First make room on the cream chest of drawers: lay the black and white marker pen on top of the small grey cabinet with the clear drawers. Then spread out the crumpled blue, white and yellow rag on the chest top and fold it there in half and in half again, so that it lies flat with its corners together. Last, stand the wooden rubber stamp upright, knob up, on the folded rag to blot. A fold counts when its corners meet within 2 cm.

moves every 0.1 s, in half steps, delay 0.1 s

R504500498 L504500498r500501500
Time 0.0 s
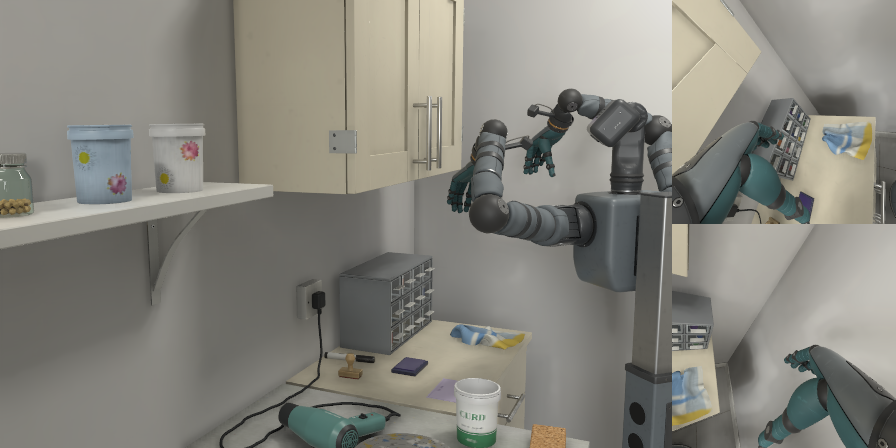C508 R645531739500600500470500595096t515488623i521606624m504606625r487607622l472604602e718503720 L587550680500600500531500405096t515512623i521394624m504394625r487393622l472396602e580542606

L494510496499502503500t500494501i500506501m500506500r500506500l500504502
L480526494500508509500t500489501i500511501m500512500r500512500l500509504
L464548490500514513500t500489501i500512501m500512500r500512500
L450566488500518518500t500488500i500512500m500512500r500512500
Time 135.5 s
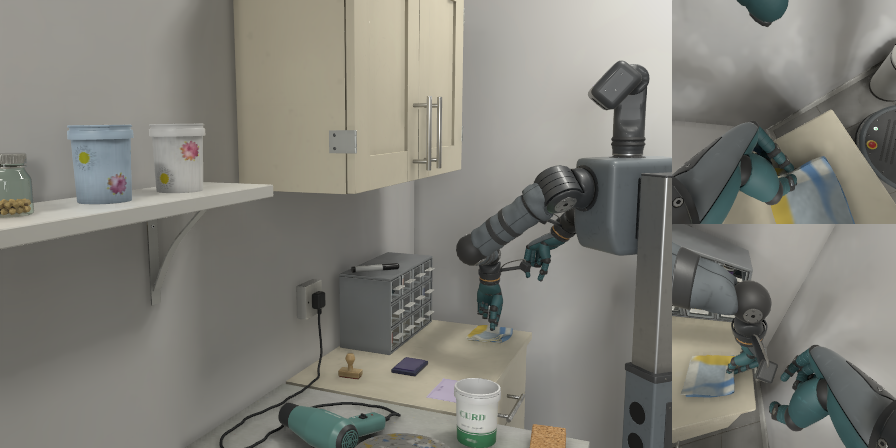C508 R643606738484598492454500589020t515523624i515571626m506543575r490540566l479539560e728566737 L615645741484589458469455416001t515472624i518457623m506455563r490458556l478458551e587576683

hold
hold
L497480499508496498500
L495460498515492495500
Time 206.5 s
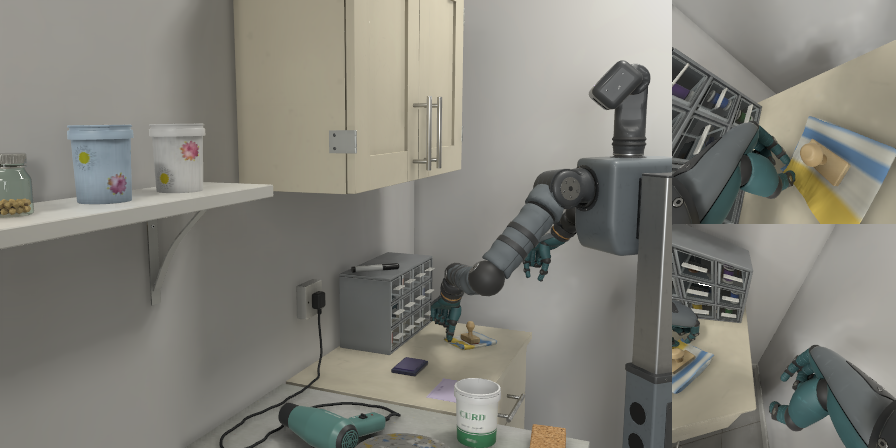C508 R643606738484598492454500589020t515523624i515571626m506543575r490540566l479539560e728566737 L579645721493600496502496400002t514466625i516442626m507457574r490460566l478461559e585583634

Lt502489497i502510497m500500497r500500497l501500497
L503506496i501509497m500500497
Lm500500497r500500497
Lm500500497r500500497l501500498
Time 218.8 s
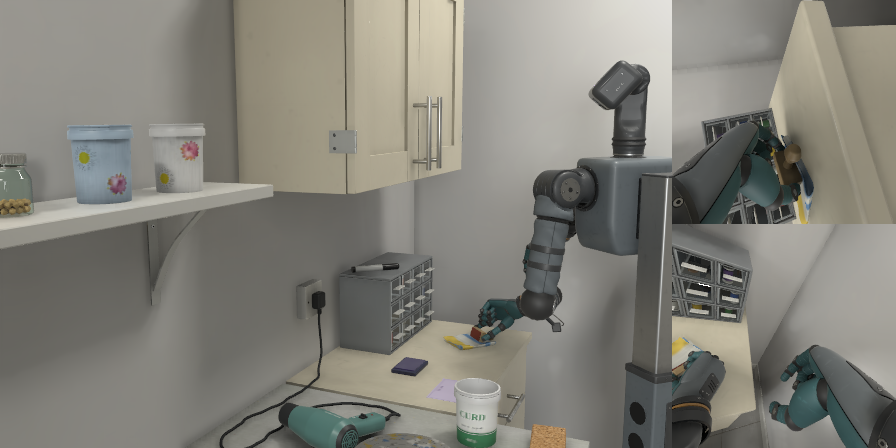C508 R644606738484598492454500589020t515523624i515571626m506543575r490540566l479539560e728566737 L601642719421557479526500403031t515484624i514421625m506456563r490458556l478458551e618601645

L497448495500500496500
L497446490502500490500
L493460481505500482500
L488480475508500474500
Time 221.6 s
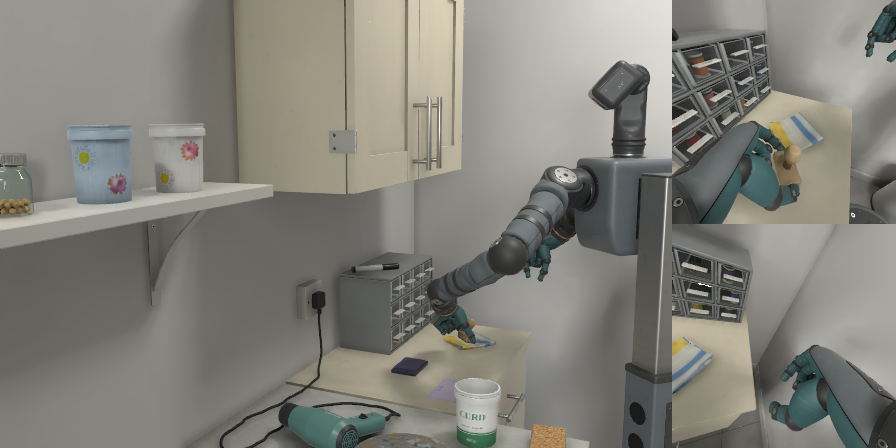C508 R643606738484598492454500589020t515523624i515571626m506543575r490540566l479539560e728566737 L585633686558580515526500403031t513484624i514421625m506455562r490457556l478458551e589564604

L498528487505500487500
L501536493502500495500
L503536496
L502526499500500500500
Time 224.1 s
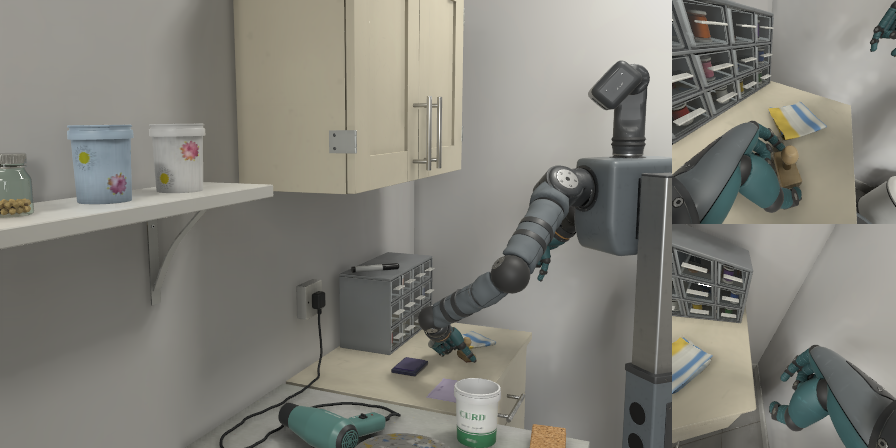C508 R643606738484598492454500589020t515523624i515571626m506543575r490540566l479539560e728566737 L584644684566573517525500403040t514490624i514415625m506455564r490458557l478459551e593576610

Lm500500506r500503505l501502504
Li500501500m500501505r500502503l501502503
L501496497m500501504r500501503
L491480495r500500502l500500502
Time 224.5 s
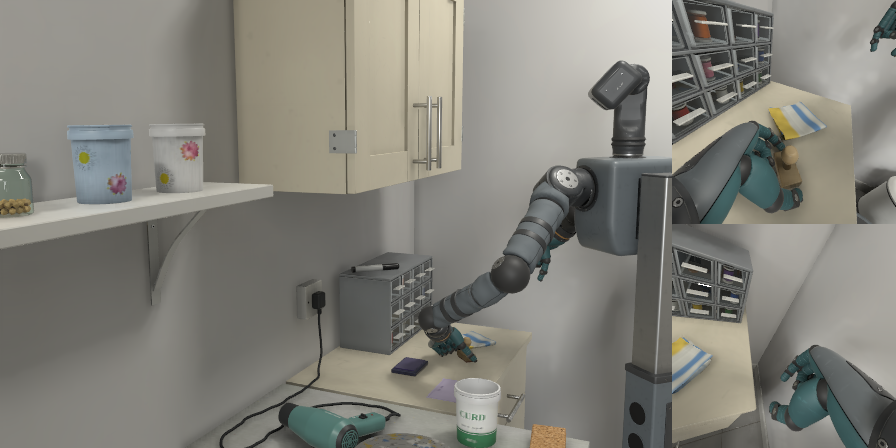C508 R643606738484598492454500589020t515523624i515571626m506543575r490540566l479539560e728566737 L584644684566573517525500403041t515491624i515415625m506456572r490461563l479461556e593576610

L481462493
L476452492r500499502e480468490
L474448492l500499501
L479452501501506506500
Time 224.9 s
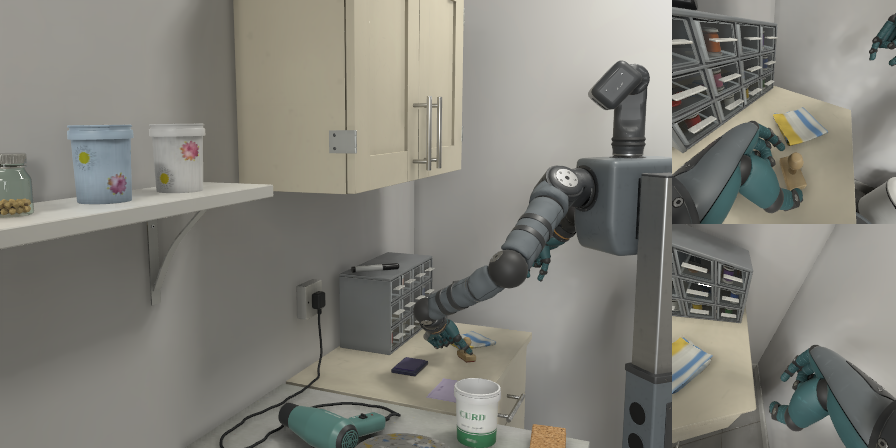C508 R643606738484598492454500589020t515523624i515571626m506543575r490540566l479539560e728566737 L580637683566573517525500403040t515491624i515416625m506457574r490461565l479462558e590571609

L485458514500512513500
L492472526499516521500
L499486536501520526500
L504492540500524529500
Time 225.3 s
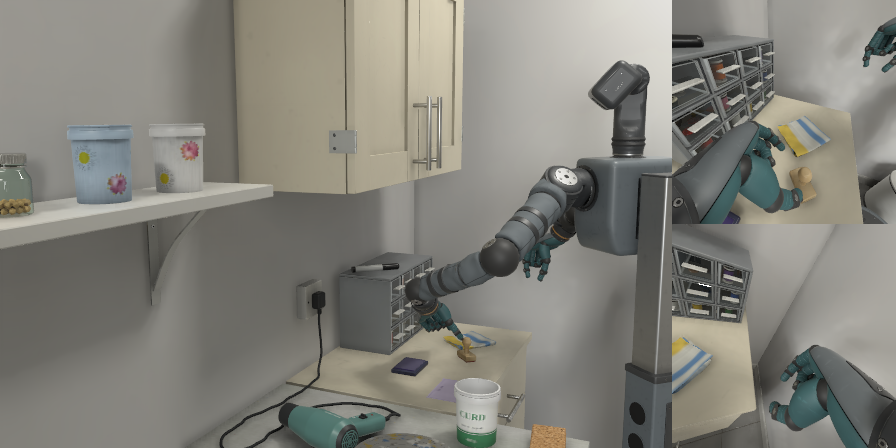C508 R643606738484598492454500589020t515523624i515571626m506543575r490540566l479539560e728566737 L576629686560579512518502402040t515491624i515416625m506457574r490460566l478461559e586565609

L504492540500524529500
L503492539500522529500e466480527
L505492538500522529500
L505494538500522529500
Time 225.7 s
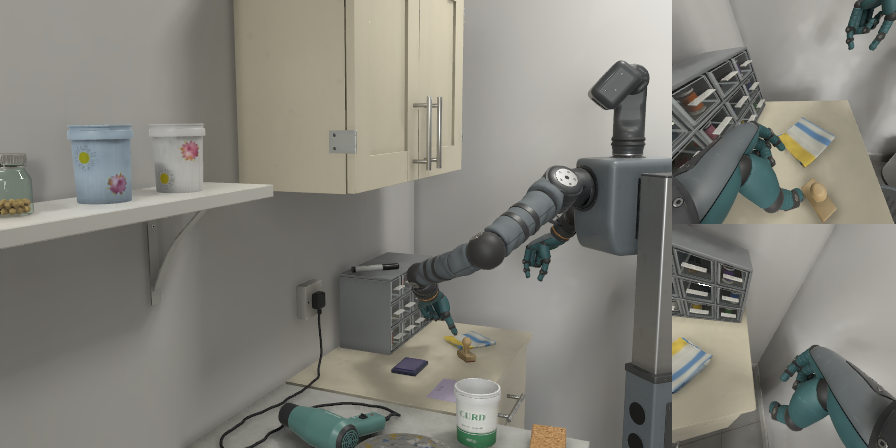C508 R643606738484598492454500589020t515523624i515571626m506543575r490540566l479539560e728566737 L575628694543590504499504400040t515491624i515416625m506457574r490460566l478461559e579562614

L506494539501522530500
L506492539500524529500
L507494537502524528500
L508498534503524525500
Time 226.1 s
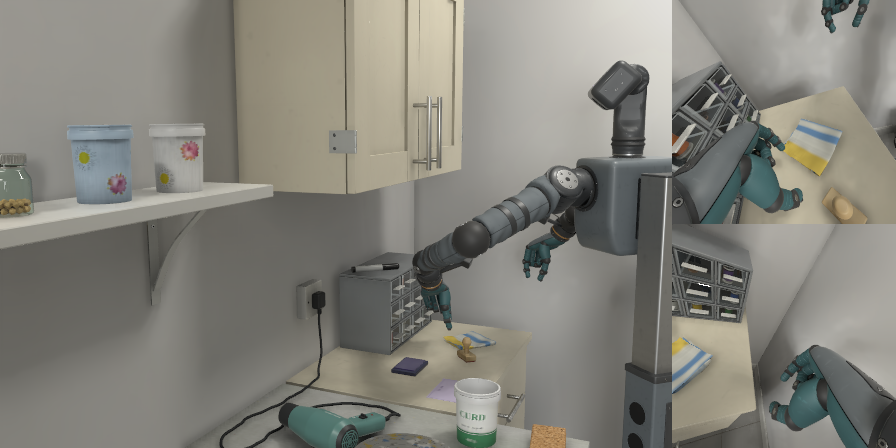C508 R643606738484598492454500589020t515523624i515571626m506543575r490540566l479539560e728566737 L575627703522598498481503402040t515491624i515416625m506457574r490460566l478461559e573557621

L509502533505526524500
L511506528510530520500
L513510523510532515500
L514514520511532513500
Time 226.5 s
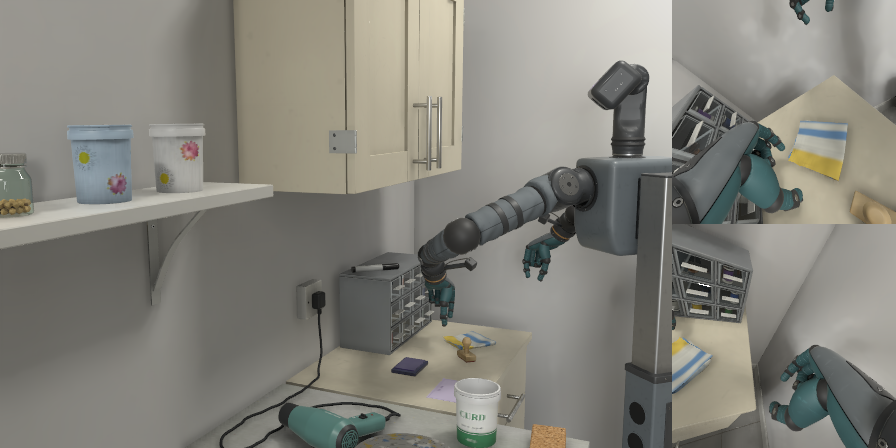C508 R643606738484598492454500589020t515523624i515571626m506543575r490540566l479539560e728566737 L576628711504600500461502408040t515491624i515416625m506457574r490460566l478461559e570558628

L514514520511532513500
L514514520511532513500
L512514521511532514500
L512514521511532514500
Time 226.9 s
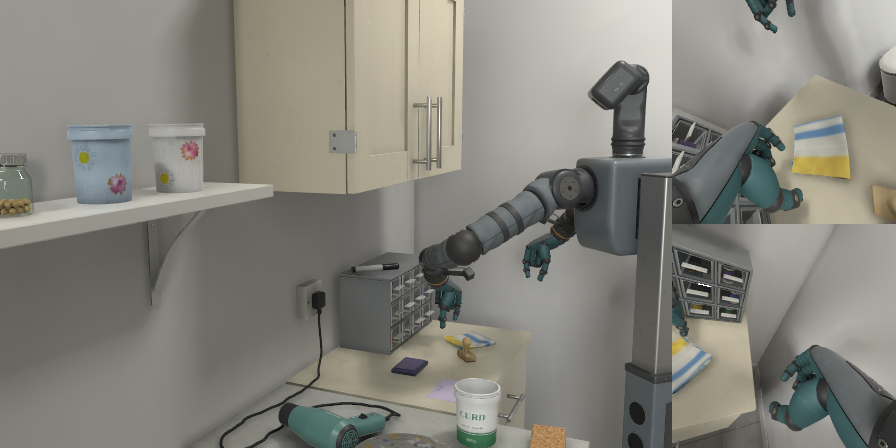C508 R643606738484598492454500589020t515523624i515571626m506543575r490540566l479539560e728566737 L578632716495600508439503421040t515491624i515416625m506457574r490460566l478461559e572566632

L514514520511532513500
L513514518511532513500
L510514517509530514500
L509510514507524510500
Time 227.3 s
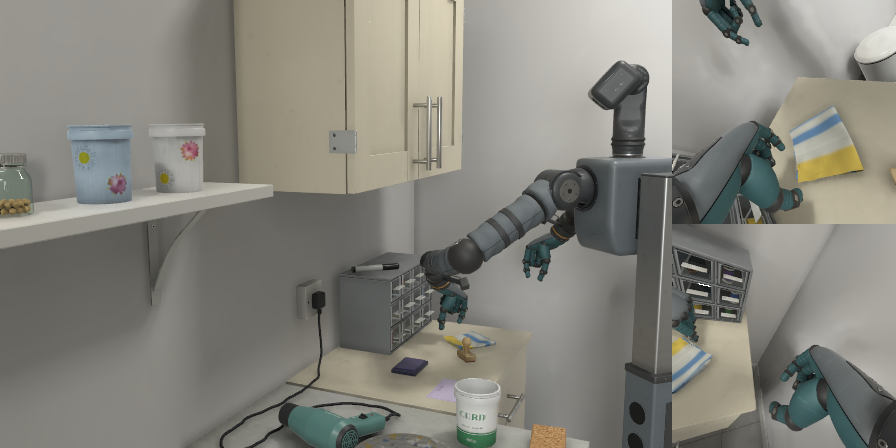C508 R643606738484598492454500589020t515523624i515571626m506543575r490540566l479539560e728566737 L580635721489598518421502438040t515491624i515416625m506457574r490460566l478461559e574571637

L507506510505516506500
hold
L504500500
hold
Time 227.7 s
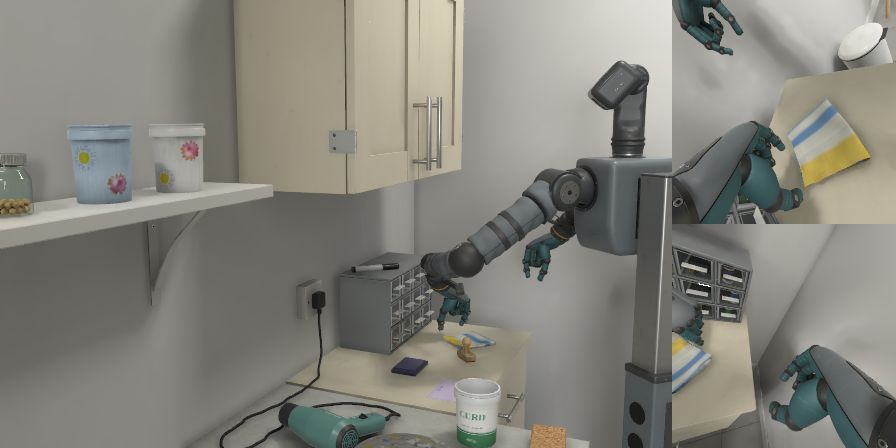C508 R643606738484598492454500589020t515523624i515571626m506543575r490540566l479539560e728566737 L581637724486596523414500449040t515491624i515416625m506457574r490460566l478461559e575573640

hold
L502502499500498500500t500497500i500503500
L502504499500496500500t500492500i500508500
L501506497500494500500t500488500i500512500
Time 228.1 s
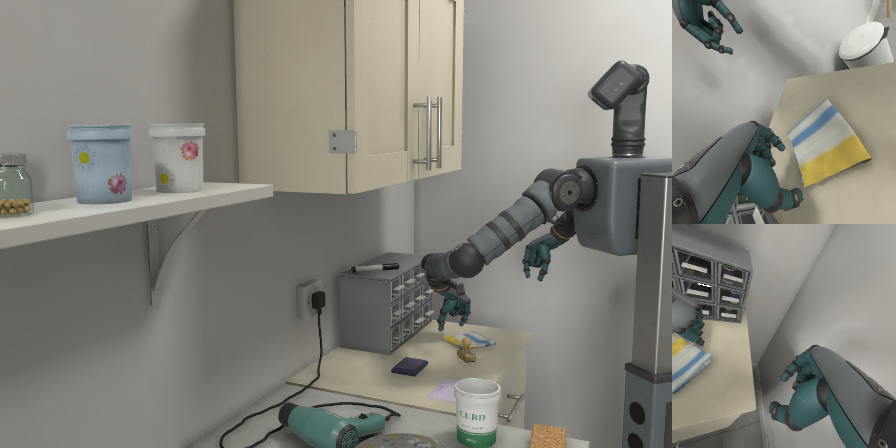C508 R643606738484598492454500589020t515523624i515571626m506543575r490540566l479539560e728566737 L582637724486596523414500448038t515490624i515417625m506457574r490460566l478461559e575574640

L502508499501494502500t500489500i500512500
L502508499501494502500t500490500i500512500
L502508499500494500500t500491500i500505500
L502508499t500498500i500505500
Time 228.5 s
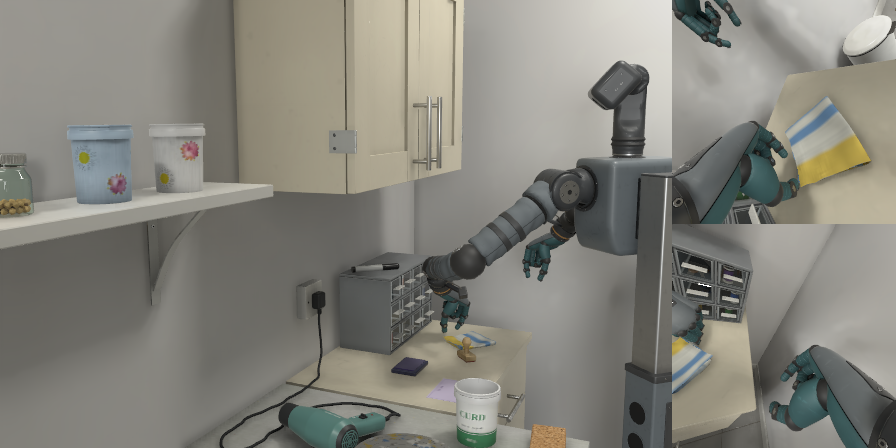C508 R643606738484598492454500589020t515523624i515571626m506543575r490540566l479539560e728566737 L581639724484596523417500444018t515477624i515432626m506457574r490460566l478461559e576574640

L502508499t500497500i500502500
L502506499t500498499i500505499
L504504498t501492498i501509498m500500498r500500498l501500499
L504504498t500499500i500502500m500499500r499500500l501500500
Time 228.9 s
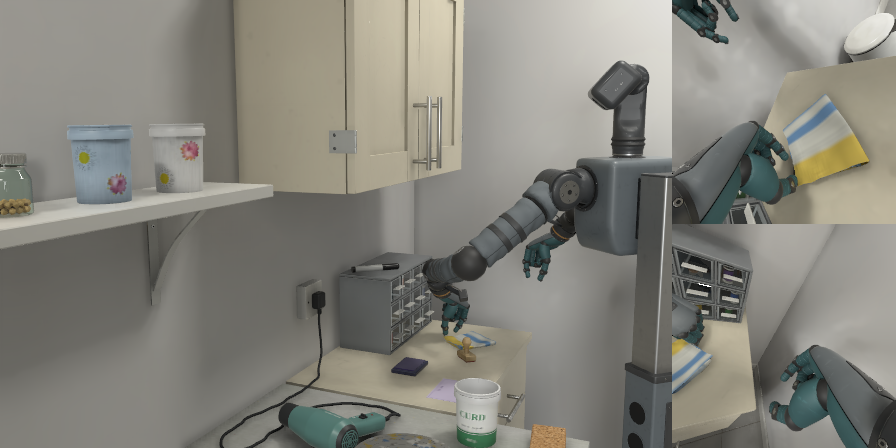C508 R643606738484598492454500589020t515523624i515571626m506543575r490540566l479539560e728566737 L581641724484596523417500444012t515473624i515436625m506457574r490460566l478461559e577575640

L504506498t500496499i500503499m500500499r500500499
L502506499t499502501i499495501m500500501r500500501l500500501
L502506499m500500501
L502508499
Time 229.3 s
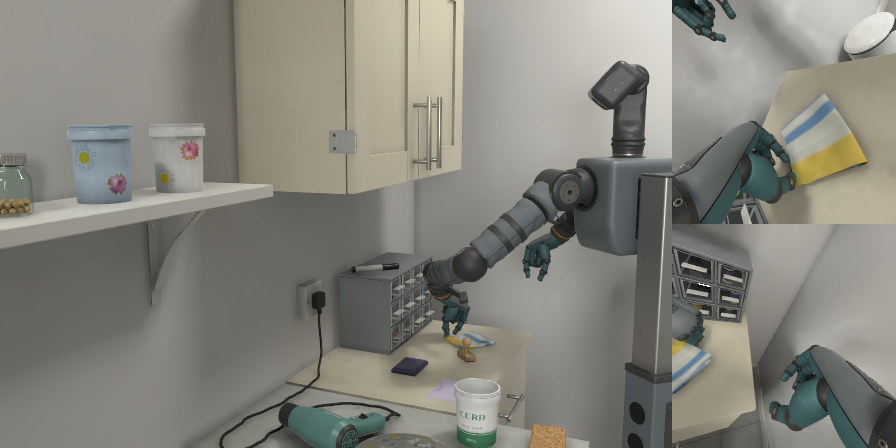C508 R643606738484598492454500589020t515523624i515571626m506543575r490540566l479539560e728566737 L581643724484596523418500443008t515470624i515437625m506457573r490460566l479461559e577576640

L502510499
L503510496
L504508498
hold
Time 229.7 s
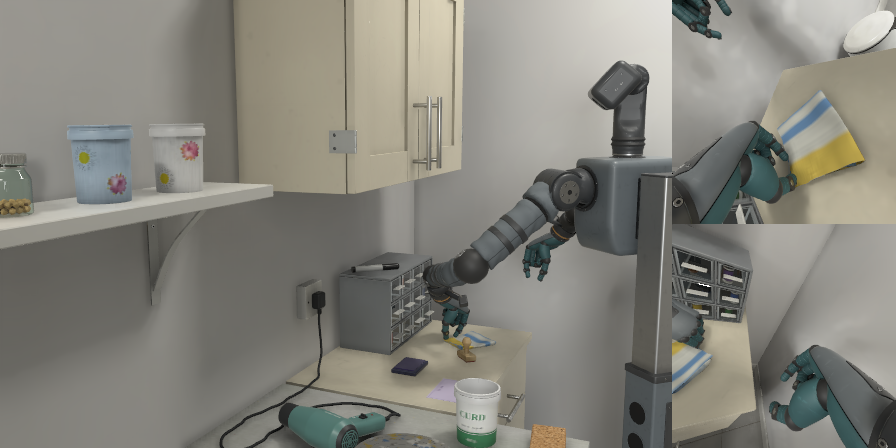C508 R643606738484598492454500589020t515523624i515571626m506543575r490540566l479539560e728566737 L581645724484596523418500443011t514472624i515435625m506456574r490460566l479461560e578577641

hold
Lt501501500
Li500498500
Lt501497500i500502500
L501504497t501496500i500504500
L500504496
L499504494t501496500i501504500
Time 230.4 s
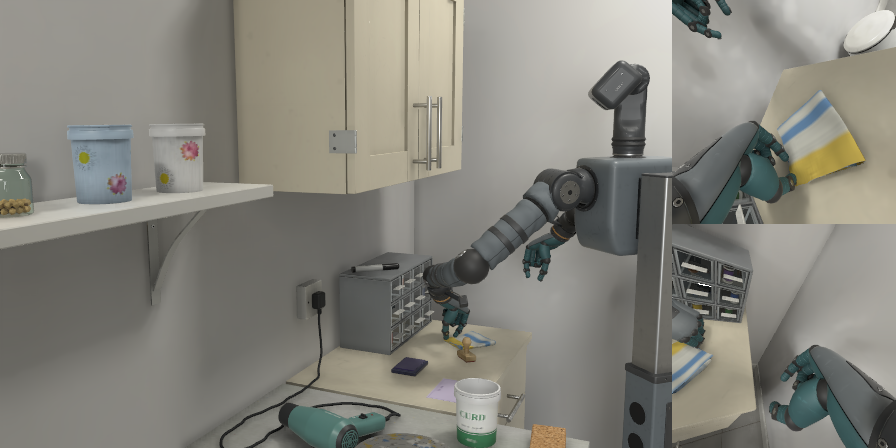C508 R643606738484598492454500589020t515523624i515571626m506543575r490540566l479539560e728566737 L581645724484596523418500443009t514470624i515437625m506456574r490460566l479461560e578578641

L499506494t501496500i501505500
L497506493
Lt500496500
L498506492t501497499i501504499
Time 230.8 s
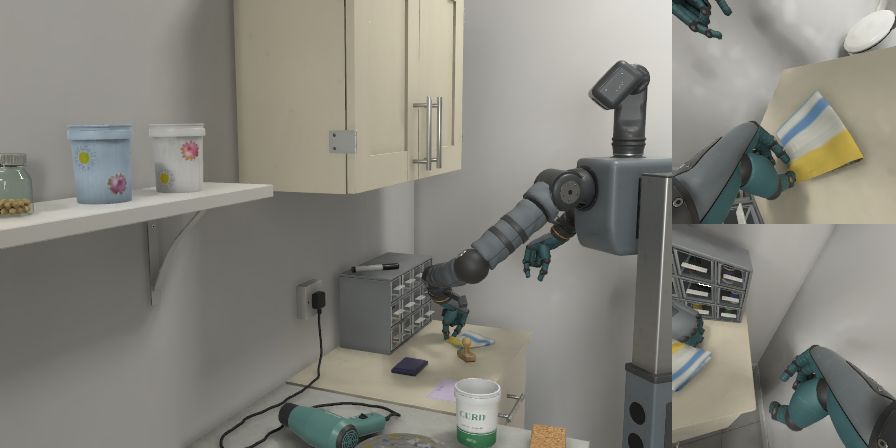C508 R643606738484598492454500589020t515523624i515571626m506543575r490540566l479539560e728566737 L581645724485596523417501444004t515467624i516440626m506456574r490460566l479461560e578577641

Lt501493498i501508497m500500498r500500498l500500498
L499506494t502490497i502512496m500500497r500500497l501500497
Lm500500497
Lm500500497r500500497l501499497
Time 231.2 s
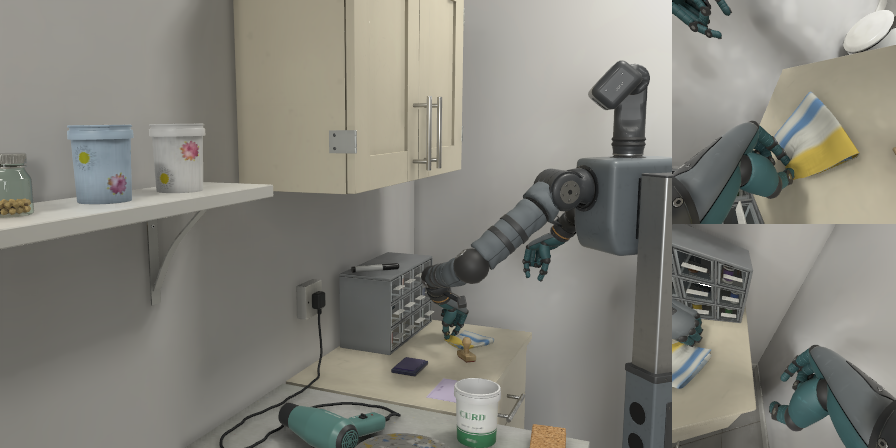C508 R643606738484598492454500589020t515523624i515571626m506543575r490540566l479539560e728566737 L580645723485596523417500443000t515462623i516445624m506456573r490460564l479461558e578577640

Lm500500497r500500497
Lm500500497l500500498
L503500496t501493498m500500497r500500497l500500498
L502496495m500500497l500500498
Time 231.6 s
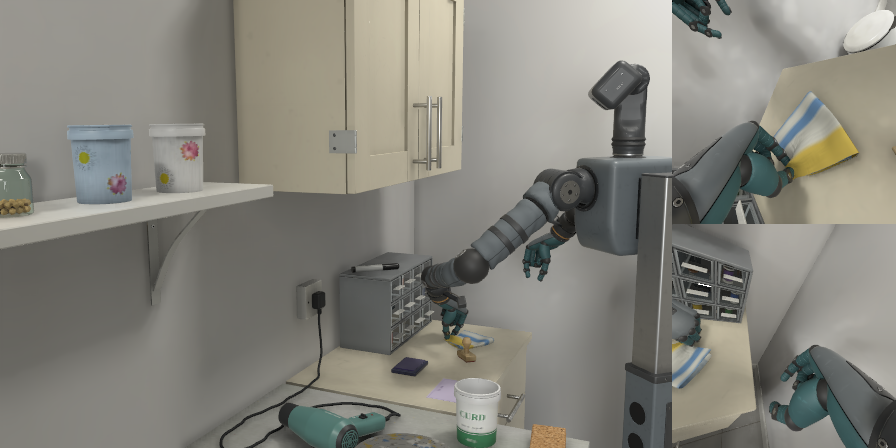C508 R643606738484598492454500589020t515523624i515571626m506543575r490540566l479539560e728566737 L580645723484596523418500443000t515462623i517446624m506456569r490460561l479460555e578577640

L503496496m500500497r500499497l500499498
Lm500500497l500499498
Lm500500497r500499498
hold
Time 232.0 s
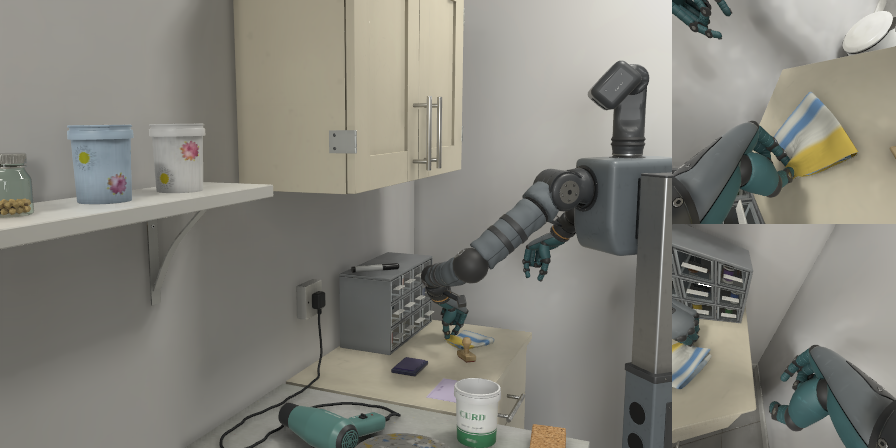C508 R643606738484598492454500589020t515523624i515571626m506543575r490540566l479539560e728566737 L580644723484596523417500444000t515462623i517446624m506456565r490459558l479459552e578577640

L502498499l500499499
L502496499t501499499i500501499m500500502r500500501l500500501
L502494499t500509501i499491501m500501507r499499504l501502503
L502494499t500515501i498483501m500501506r500501505l500501505
L501494497t500515501i498483501l500501504
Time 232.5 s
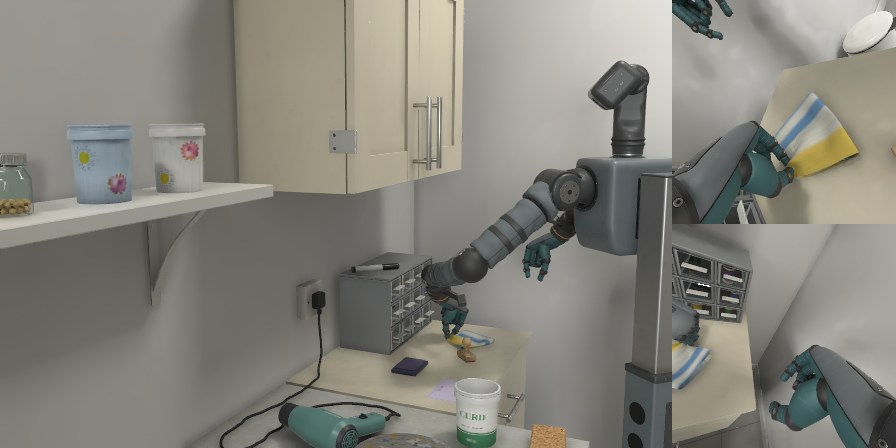C508 R643606738484598492454500589020t515523624i515571626m506543575r490540566l479539560e728566737 L580644723484596523417500444000t515463623i517445624m506456566r490459558l478459553e577577640

L501492497i499490501m500500502r500502504
L504490498m500500502l500500502
L504482498m500500502r500500502
L502476499m500500502r500500502l500500502
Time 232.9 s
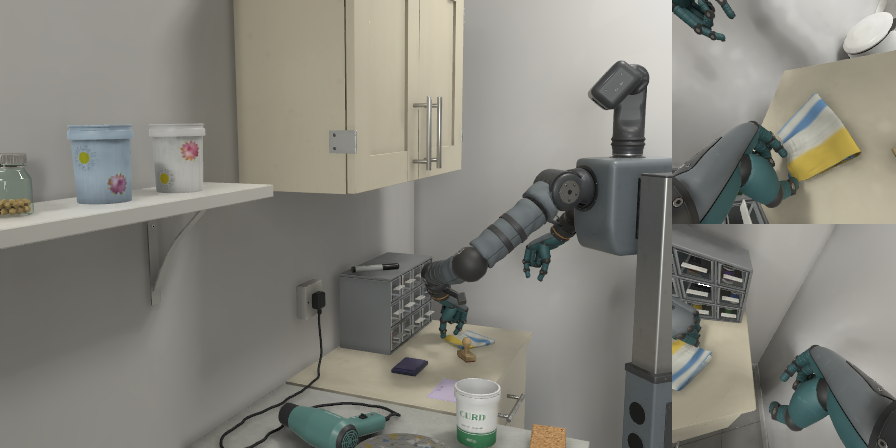C508 R643606738484598492454500589020t515523624i515571626m506543575r490540566l479539560e728566737 L580642723485596523417500444020t515477624i515428626m507457571r490461564l478460557e577576639

L502474499m500500502
L502474499m500500502r500499501
L504482498m500499502r500499501l501501501
hold
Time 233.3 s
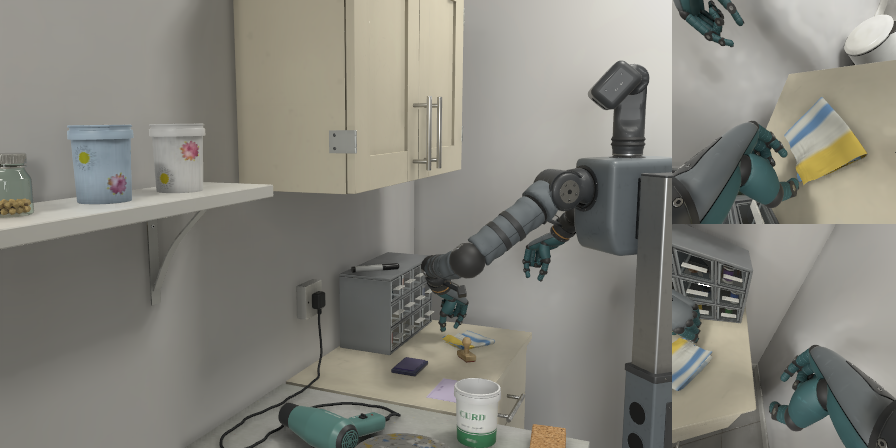C508 R643606738484598492454500589020t515523624i515571626m506543575r490540566l479539560e728566737 L580637723484596523417500444020t515478624i515428626m507457573r490460565l478460559e575573638

hold
hold
L507504505499506498500t500505500i500495499
L513506514498512496500t500511500i500489499
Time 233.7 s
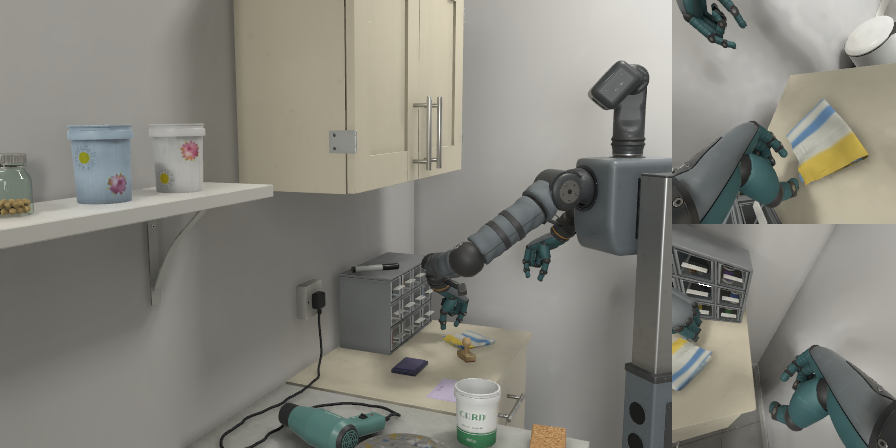C508 R643606738484598492454500589020t515523624i515571626m506543575r490540566l479539560e728566737 L580637723485596523417500444021t515478624i515428626m507456574r490460566l479461559e575573638

L517508516496514495500
L517508516496516495500
L519508517496516495500
L519510516497516495500
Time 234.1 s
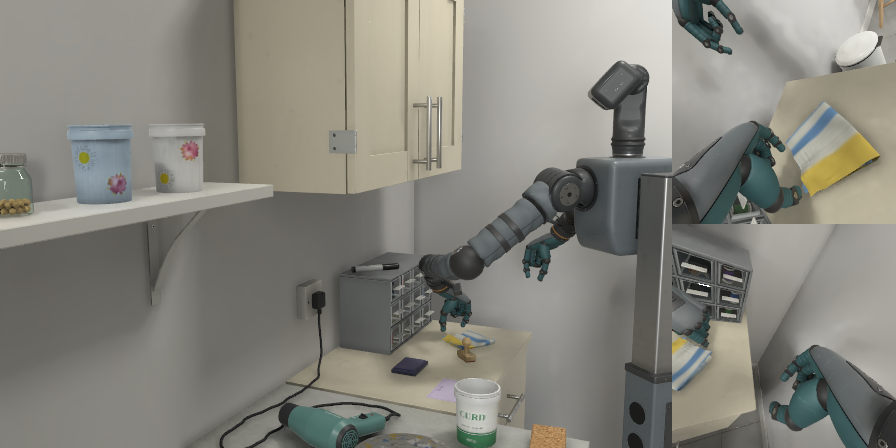C508 R643606738484598492454500589020t515523624i515571626m506543575r490540566l479539560e728566737 L583639727491597521411502454036t515488624i515418625m507456574r490460566l479461559e576576645

L513514509498512496500
L509516505
L504518500
L503516496
